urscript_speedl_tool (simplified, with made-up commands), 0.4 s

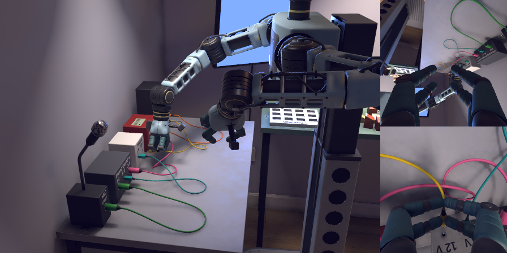R -128 678 1269, -9 98 -19, -17 -21 -96, 0, tips 19 -6 108, 19 6 108, -19 9 107, -19 -9 107. L 70 423 905, -10 74 66, -99 0 -15, 25, tips 19 21 131, 19 -20 131, -19 -20 131, -19 21 131. Base. Camera 717, -1 41 91, 100 2 0

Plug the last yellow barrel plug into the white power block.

right: speedl(in_tool([-0.005, 0.001, -0.001, 0.01, -0.09, 0.01]), a=5)
right: rq_move(255)
right: set_thumb([0.000, 0.000, 0.000])
right: set_index([0.000, 0.000, 0.000])
right: set_middle([0.000, 0.000, 0.000])
right: set_ring([0.000, 0.000, 0.000])
left: speedl(in_tool([0.000, 0.000, 0.000, 0.00, 0.00, 0.00]), a=5)
left: rq_move(196)
left: set_thumb([0.000, 0.000, 0.000])
left: set_index([0.000, 0.000, 0.000])
left: set_middle([0.000, 0.000, 0.000])
left: set_ring([0.000, 0.000, 0.000])
set_base([0.000, 0.000, 0.000])
